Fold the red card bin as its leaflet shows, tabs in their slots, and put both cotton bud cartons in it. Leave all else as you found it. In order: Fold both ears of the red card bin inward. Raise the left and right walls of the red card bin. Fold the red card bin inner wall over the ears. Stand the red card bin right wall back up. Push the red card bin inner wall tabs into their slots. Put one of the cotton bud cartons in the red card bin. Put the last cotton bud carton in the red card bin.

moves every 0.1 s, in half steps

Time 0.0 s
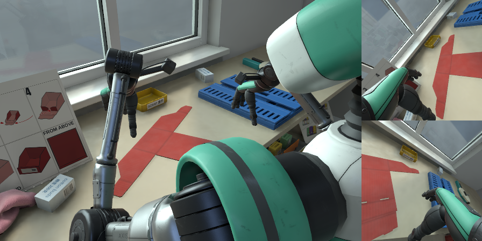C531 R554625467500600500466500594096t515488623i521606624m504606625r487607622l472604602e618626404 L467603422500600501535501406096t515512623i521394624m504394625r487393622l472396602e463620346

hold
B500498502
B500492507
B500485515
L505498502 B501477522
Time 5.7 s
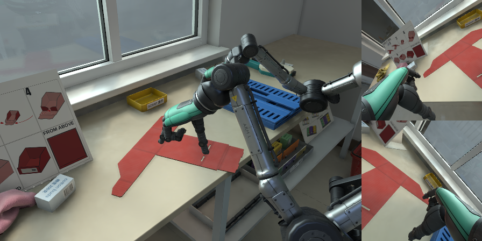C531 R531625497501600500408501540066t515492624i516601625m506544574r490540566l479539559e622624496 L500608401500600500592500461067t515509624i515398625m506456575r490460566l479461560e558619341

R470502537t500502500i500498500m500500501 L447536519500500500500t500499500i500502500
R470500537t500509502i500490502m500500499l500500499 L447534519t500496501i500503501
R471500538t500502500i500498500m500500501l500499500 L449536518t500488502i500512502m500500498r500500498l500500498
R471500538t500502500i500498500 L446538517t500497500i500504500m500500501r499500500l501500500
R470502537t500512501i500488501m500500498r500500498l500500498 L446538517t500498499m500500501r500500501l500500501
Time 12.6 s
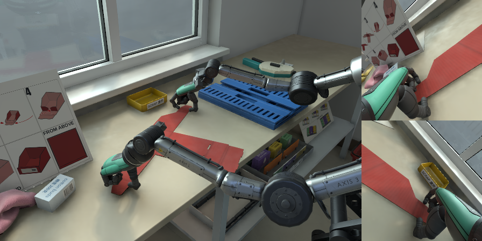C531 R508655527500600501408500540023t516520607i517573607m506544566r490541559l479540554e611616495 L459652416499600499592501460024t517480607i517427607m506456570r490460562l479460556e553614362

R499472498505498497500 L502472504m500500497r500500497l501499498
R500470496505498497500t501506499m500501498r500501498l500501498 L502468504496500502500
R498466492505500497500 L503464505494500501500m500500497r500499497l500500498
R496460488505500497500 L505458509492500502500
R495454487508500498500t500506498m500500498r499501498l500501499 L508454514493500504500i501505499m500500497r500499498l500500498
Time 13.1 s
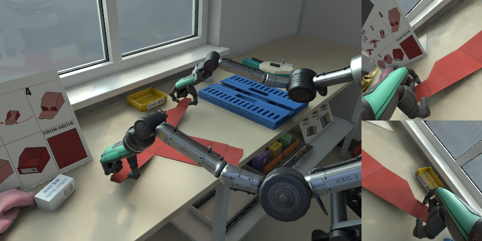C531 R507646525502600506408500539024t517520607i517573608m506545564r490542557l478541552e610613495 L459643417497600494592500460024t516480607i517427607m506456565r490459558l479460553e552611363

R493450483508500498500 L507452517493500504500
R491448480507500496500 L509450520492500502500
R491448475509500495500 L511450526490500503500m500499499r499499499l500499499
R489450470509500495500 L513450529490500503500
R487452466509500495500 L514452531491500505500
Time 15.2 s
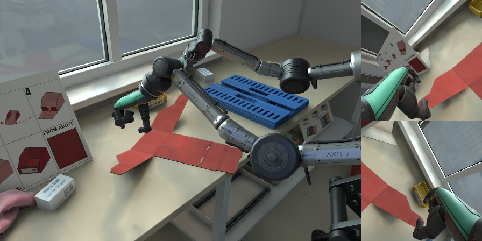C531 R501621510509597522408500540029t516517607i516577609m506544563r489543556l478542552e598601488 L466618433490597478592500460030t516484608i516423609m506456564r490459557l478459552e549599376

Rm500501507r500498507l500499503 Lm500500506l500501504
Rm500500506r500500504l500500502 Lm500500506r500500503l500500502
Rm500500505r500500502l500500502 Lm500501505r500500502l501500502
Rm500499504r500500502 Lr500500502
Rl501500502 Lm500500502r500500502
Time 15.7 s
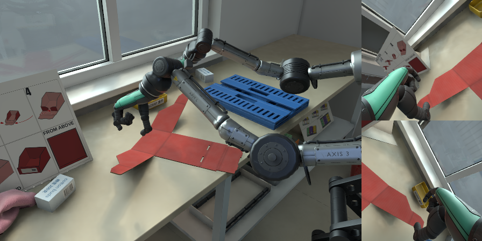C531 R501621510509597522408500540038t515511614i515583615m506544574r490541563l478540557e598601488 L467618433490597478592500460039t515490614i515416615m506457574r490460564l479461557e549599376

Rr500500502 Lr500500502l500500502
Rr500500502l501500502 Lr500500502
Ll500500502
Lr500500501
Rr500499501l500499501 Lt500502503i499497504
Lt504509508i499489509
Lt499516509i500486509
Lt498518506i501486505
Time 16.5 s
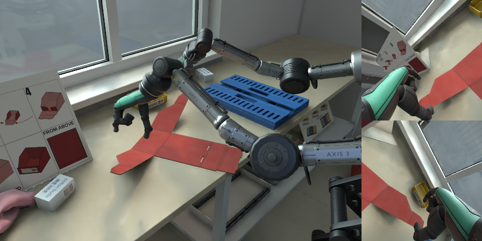C531 R501621510509597522408500540038t515511614i515583615m506544574r490540566l478539559e598601488 L466618433490597478592500460058t516502623i515402624m506456574r490460566l479461559e549599376

Lt499513501
Lt500505500i500494499
Lt500503499
Lt500501500
hold
Rt500499501
Rt501497503i499504504
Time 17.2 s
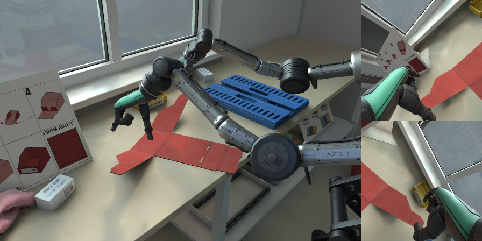C531 R501621510509597522408500540038t515511614i515583615m506544574r490540566l478539559e598601488 L466618433490597478592500460072t515512623i515394624m506456574r490460566l479461559e549599376

Rt504490508i499511509
Rt501484509i500515509
Rt500483506i501514505
hold
Rt500494500i501505499
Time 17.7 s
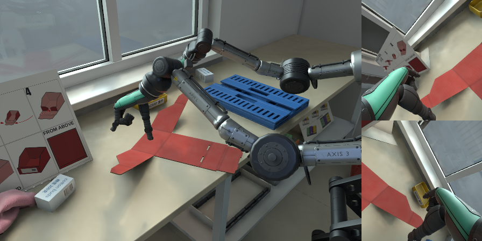C531 R501621510509597522408500540068t516490624i515603625m506544574r490540566l478539559e598601488 L466618433490597478592500460072t515512623i515394624m506456574r490460566l479461559e549599376

Rt499497499i500503499
hold
hold
R521500498496488509500t500501501i499500500e533526532 L516500487509512504500t500499500i500501500
R540500495494476519500t500503501i500498501e562556553 L530500475518524508500t500495502i500505502m500500499r500500499l500500499
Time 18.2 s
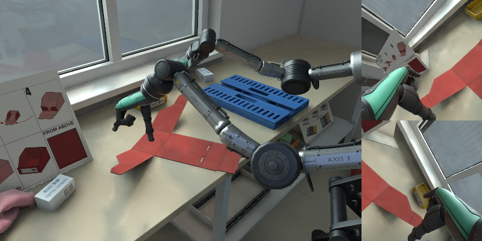C531 R503621509504598521406496534071t515489623i515605624m506544574r490540566l478539559e601603491 L468618431487598483589504455071t515511623i515395624m506456574r490460566l479461559e550602373

R551500493495472521500t500502501 L537500467519528510500t500499501i500502501m500501500r500500501l501500500e514566416
R548500493495472521500t499502501i500498501 L536498470519528510500t500498501i500502501m500501500r500500501
R544500497497472520500t500501500 L531500470517528511500m500500501r500500501l500500501
R540504499498472517500t500503501i500497501 L531502472515528510500t500498501i500502501
R538504498498474517500t500507502i500494502m500500499r500500499 L527502474513528511500
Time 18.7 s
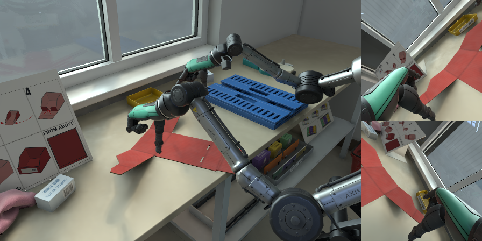C531 R514621508481597517403479510065t515492624i515601625m506544574r490540566l478539559e619618501 L477618425475597503573521435066t515508624i515399625m506457575r490460567l478461560e555616353

R533504498500476516500t500502500i500499500m500500501r501500500 L525502478511526512500t500497500i500502500
R526502498503476514500t500501500i500499500m500500499 L519502481508524511500t500496501i500503501m500500499r500500499l501500499
R520502499505476513500t500504501i500496501m500500497r500501498l501501498 L515502485506524511500t500499500i500501500l501500500
R513504500507478510500t500499500i500499500m499500500r499500500l501500500 L509504491503522510500i500503500
R509506500508478507500i500501499m500500501 L505504493499522512500t499496501i500507501m500500498r500500498l500500498
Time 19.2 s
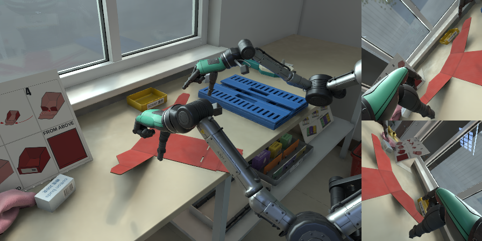C531 R519622507466593515406468488059t515496625i515596626m506543573r490540565l479539558e632623505 L481619421466593514555532423059t516505625i515406627m506457574r490460566l479461560e560622342

R504506500509478504500m500500502 L503506496498522513500t500502500i500495499m500500501r500500501l500501500
R502508499511480503500t500498499i500503499l500500501 L501508497497520511500t500497500i500497499m500500499r500500499l500500499
R500510500514480504500i500502500 L499510498495520512500t500503499i500491498m500500501r500500501l500500501
R501514502514480506500t500498499i500502500 L499514498494522514500t500499500i500497499
R501516502517480507500t500499500 L499518498492520518500t500504499i500494498
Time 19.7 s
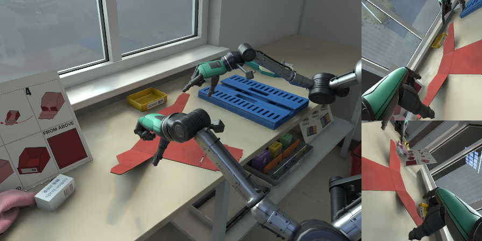C531 R519624507460590519411467468064t515493624i515601625m506544574r490540566l479539560e635622507 L480621421459590517536533413061t515505625i515402626m506457574r490460566l479461559e561622337

R501520502519480506500t500498500i500501500 L499520498490520519500t500503499i500496499
R499522503522480507500t500499500 L497520499490520519500
R496524502523482506500t500499500i500501500 L494522497489518522500t500503500i500498500
R496526505526482507500 L494526497487518523500
R496526505528482506500t500499500i500501500 L494528497485518524500i500499500
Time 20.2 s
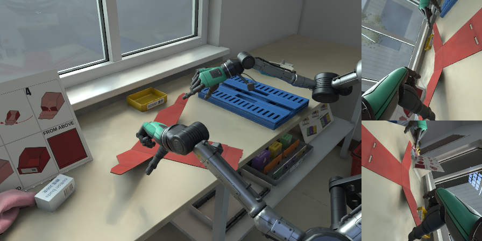C531 R518631509450581530422472444067t515491624i515602625m506544574r490540566l479539560e639622509 L478628420444581516512527405067t515509624i515399625m506457574r490460566l479461559e563622334

R496528505530484505500 L493528495482516526500
R493530508532484505500t500499500i500501500 L490530494482516526500t500501500i500497499
R491532509534484505500 L488532495480516526500
R491530509533486503500 L488532495480514526500
R494518506522492502500i500501500 L491520496486508516500
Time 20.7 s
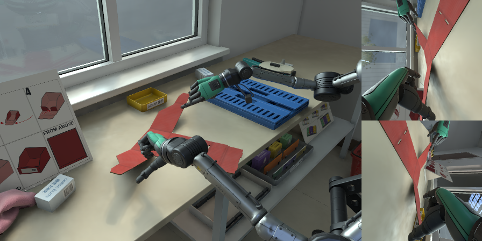C531 R515639512442568545431489428068t515490624i515603625m506544574r490540566l479539560e640622510 L475636419428568512494511401069t515510624i515396624m506457574r490460566l479461559e564621331

hold
hold
hold
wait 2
R470506511 L473504512
R440512523 L445510525
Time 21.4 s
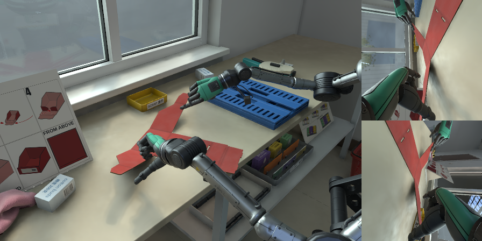C531 R513639512442567546432490428068t515490624i515602625m506544574r490540566l479539560e638621509 L473636419427568512493510401069t515510624i515396624m506457574r490460566l479461559e562621333

R428516527501498497500 L437514527500498500500
R438516524 L445514525498498501500
R455512517504500498500 L459512517
R470512511t500502500i500499500 L474512511496498502500t500498501i500504501
R484514504507500496500 L488514507492496502500t500497501i500503501
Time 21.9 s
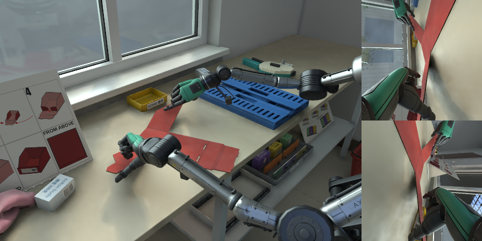C531 R499644518443568546432492427067t515491624i515601625m506544574r490540566l479539560e623617505 L459640425427568510495508400068t515510624i515397625m506457574r490460566l479461559e556618345

R493516499514502492500t500504500i500498500 L496518505486496503500t500496501i500505501
R496518497520506487500t500505501i500500501 L499520503478494505500i500504501
R497520495523508483500t500511502i501494501m500500498r500500498l500500498 L502520504471494504500t500493502i500509502m500500498r500500498l500500499
R497518495524508481500t499517503i501487502m500500497r500500497l501500497 L503520505468494503500t500487503i501514503m500500497r500500497l500500497
R497516495525508478500t499519502i502484502m500500497 L500518504467492502500t499483503i502518503m500500497l501500497
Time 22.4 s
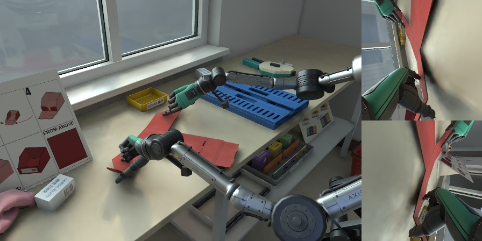C531 R498648518454565560429513431054t517500626i514595626m506544572r490540564l479539558e618616502 L459645425424565492500488401058t517503626i513404626m506456572r490460564l478461558e555616350

R494508494521510480500t499515501i502485502m500500497r500500497l501501497 L500510504470490500500m500500497r500500497
R496504493515512481500m500500497r500500497 L502502508474490498500t498491501i502510501m500500497r500500497l501499498
R494498492511512483500t499506499i502494500m500500497l501500498 L502496512480488497500m500500497l501499498
R493498490511512483500m500500497r500501497l500500498 L502492517483486498500m500500497r500500497l500500498
R494500489509514486500t499503499i502496499m500500497l500500498 L504496516486486496500m500500497l500500498
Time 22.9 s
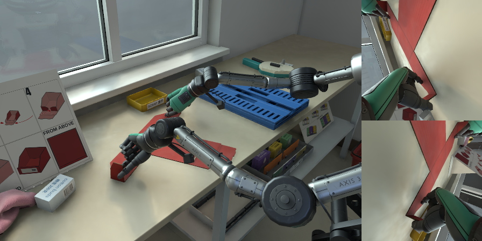C531 R497648516470562573426533441032t517515626i514580628m506544568r490540560l479540554e610612497 L459645427427562470510467406037t516490628i515420628m506456568r490460560l479460555e553613359

R494500489505516488500t499506498i502494498m500500497r500501497l500501498 L503498514488486495500t499498500m500500497r500499497l500500498
R493502490501518488500t500524495i503477494m500500497r500501497l500501498 L502500512492484493500m500500497l500499498
R493502490499518489500t500520496i502481496 L503500514494482492500m500499498r500499498l500499498
R493498490496520493500t500510498i500493498m500500501r500500501l500500501 L502500512498480492500m500499498r500499498
R493498490492522498500t499495501i498507502m500500503r500499504l500499503 L502500512502478492500m500499499l500499499
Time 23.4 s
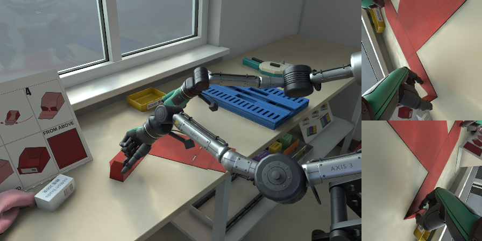C531 R496649514489564576421541455003t516534622i517560623m506544564r490541557l478541552e602607489 L460645429437564455522460411036t516490628i515422628m506456563r490459557l478459552e552608370

R492500493488524499500t499483502i498517502m500500508r500499508l501498505 L501502511508476489500r499499499
R493502495484524500500t500490502i499508502l501499506 L500504509512476489500t500484497i502518494r499498499
R494502497480524501500t501490501i500507501 L499504507514476488500t501479494
R495504496480524504500t501496500i500503500m500500502r500500502 L498504505517476489500t500486495i501510495m500499499l500500499
R496504497477524508500i500504500m500500502l500500501 L498502505521476489500t499499499i498494501m500501511r500502510l501502508
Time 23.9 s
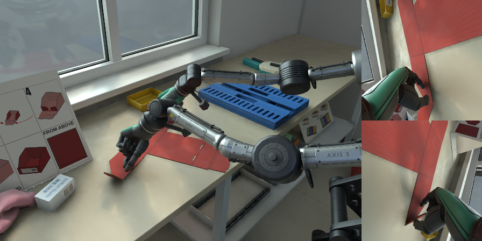C531 R495649512503573568413535466023t515518625i515570625m506543572r490540565l479539559e596600483 L461646431453573451537465414010t516472624i517439623m506455563r490457556l478458551e552602378

R497506499474524511500t501502500i500503501m500500502 L498502501524476490500t499507501i498489502
R497506499474522514500t501507500i500499501 L498502501528478492500i499492502l501502507
R500508500474520516500t501513498i501493499m500500498r500500498l500500498 L498504501530480493500t500503500i500498501m500500502r500500502
R500510500475516518500t501510499i501495499m500500497r500500497 L498504501530484497500i500500501m500500501r500500501l500500501
R501510502478514518500t501509499i501494499m500500497l501500497 L499504498528486501500
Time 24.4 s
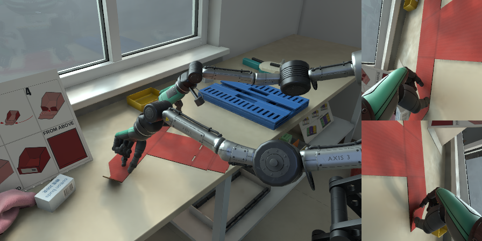C531 R494650511505587549404517479015t515525624i515566624m506543572r490540565l479539558e598603485 L461647432469588463552483416018t515477624i515431625m506457573r490459565l479461559e552605376

R503508501487508514500t501507499i501495499m500500497r500500497 L499504498518492500500
Rt502507499i501495499m500500497r500500497l501501498 L499504498
Rt502505500i500497500m500500497l500501498 L500504500500500500500
Rt503503500i500498500m500500497r500500497l500500498 Li500498500
Rt502501500i499500500m500501498r500501498l500501498
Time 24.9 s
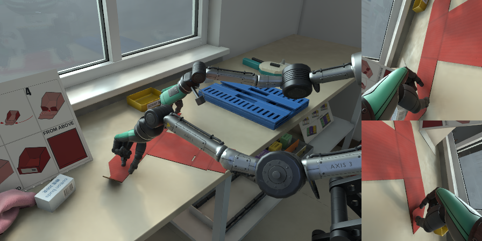C531 R494650511500591542402508483010t513528624i516563625m507543567r490540560l479540555e600606487 L461647432470591471556493417019t515477624i515430626m506457574r490459566l479461560e552608373

R499508503502498499500m500501500r500501499l500501499 L498502501497502499500t500502500i500496500
R496504505510494493500t503499500i500502500m500500502r500501501l500500501 L495500503487506500500
R492500506519486485500t502498501i500504501r500500502l500500503 L489496506475514504500t500503500i499494500
R488496507523482483500t501492501i500510501m500498505r500499506l500499503 L487492505471518504500i499494500
R489492506523482483500t500495500i499507501 L490490503472518503500t500503500i499494500
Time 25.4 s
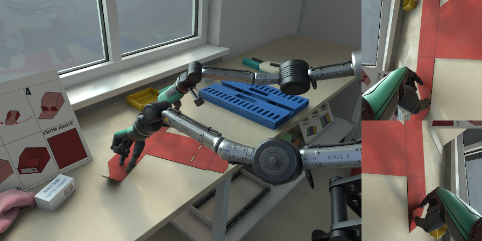C531 R493650512504585552405519477014t515525624i516566625m507543569r490540562l478540556e596600483 L459647433465585461549481415024t515479624i515425625m506457574r490459566l479461560e551602378

R494490506519482485500t501491500i500512501r500500504l500500502 L492488502477518503500i500497500
R497490506518482486500t501497500i500505501m500500502l500500502 L493490499480518504500t500504500
R496488505515480490500t501492500i500506500m500502503 L495490498483520502500
R496488505510480493500t501497500i500501500 L495490498487520500500t500503500i500499500
R498490505506480494500t500497500i500502500l501500501 L495488498491520500500
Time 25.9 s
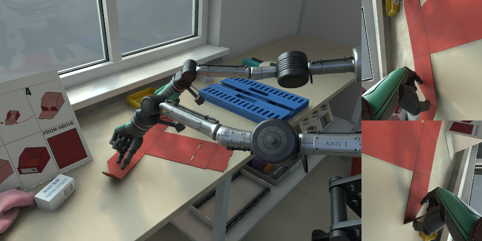C531 R491647514503576564413534464030t515515624i515577626m507543574r490540566l478540558e591591478 L457644432456577453535466412030t515484624i515422625m506457574r490459566l479461560e551595384

R500490504503480496500t500501500i500500499 L496490497496520500500t500500501i500501500
R503492505501478497500i500500499 L497490495497522499500t500499500
R504490507500478500500i500499500l500499501 L499490494500522500500t500498500i500502500
R506490506498478501500t500506500i500495500m500500499l500499500 L501490493502522499500t501495499i501505499
R508490507498478501500t500502500i500499500 L501490488504522498500t500498500i500502500
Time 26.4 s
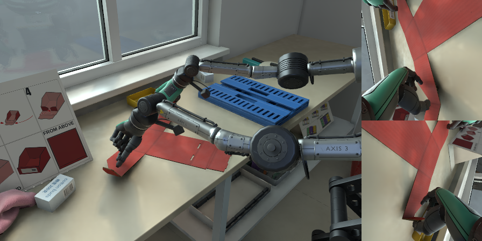C531 R491644516492576565422536448028t515517624i515576625m507544574r490540566l479539560e594595484 L456641431447575461516464408027t515482624i515424625m506457574r490459566l479461560e550597379

R509488509496476502500t500504500i500497500 L501490488504524498500t500497500i500503500
R512490510495476503500t500508499i501493499m500500498r500500498l500501498 L500492487504524500500t500493499i500507499m500500497r500500497l500500498
R512492510495474503500t500502500i500499500m500500501r499500500l500501500 L500490484508524498500t500499500i500501500m500500501r500501500l501500500
R514492509493474504500t500507499i500494499m500500499r500500499l500500499 L502490483510526497500t500495499i500505499m500500499r500500499l500500499
R515490510491474505500t499498501i499502501m500500501r500500501l500500501 L501490481510526497500t500502501i500498501m500500502r500500502l500500501
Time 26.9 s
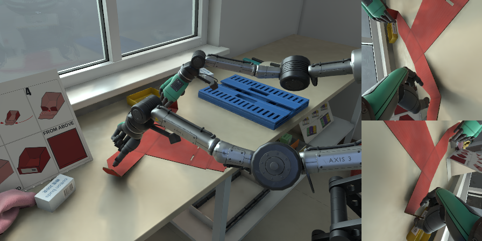C531 R493642518475578558436531430019t515523624i515571625m507544574r490540565l479539559e600600491 L456638428441578479494469405020t515477624i515429625m506457573r490460565l479461559e549601370

R516490512488474504500t500499500i500500501r500500501 L503492480512526496500t500500501i500500501r500500501
R517492511485474506500 L505490479515526494500t500498500i500502500m500500501
R518492513484472508500t500501500 L504490478517528493500t500499500i500502500
R520490512481470510500t500501500i500498500 L505492479520528494500t500495499i500505499
R520490512481474510500 L505492479521526493500t500501500i499500500
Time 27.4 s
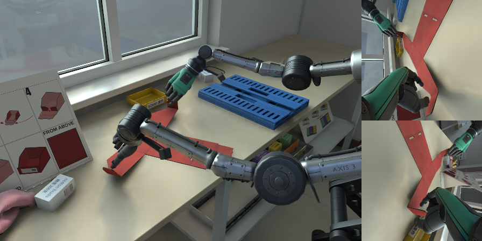C531 R497639520457582538455517412019t515523624i515571626m507544574r490540566l478539559e604602497 L457636424442581505469483406017t515476624i515431625m506457574r490460566l478461559e548602364

R513494507488484507500 L504496486515518494500t500501500i500499500
hold
hold
R500500500499500498500
R500500500
